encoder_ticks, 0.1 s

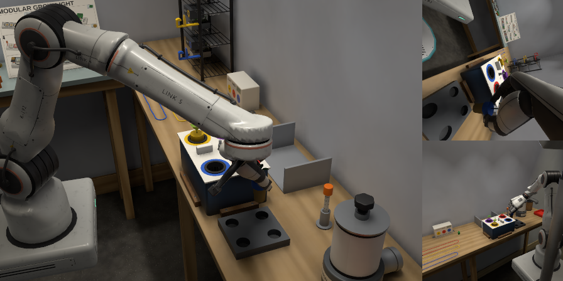R joints 31 18 100 -103 -95 43, 594 -108 133, 52 16 -84, -28 96 1, 17, tips 22 40 176, 21 95 177, 9 61 93, -14 58 83, -30 58 75. Torso joints 470. Base. Camera 303 -970 800, 17 83 -52, 97 -22 -3
2399,2258,3183,872,965,2543,17,22,40,176,21,95,177,9,61,93,-14,58,83,-30,58,75,470,0,0,2048

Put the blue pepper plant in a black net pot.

2392,2183,3205,883,950,2613,2,21,47,175,22,91,176,9,62,91,-14,58,82,-30,59,73,470,0,0,2048
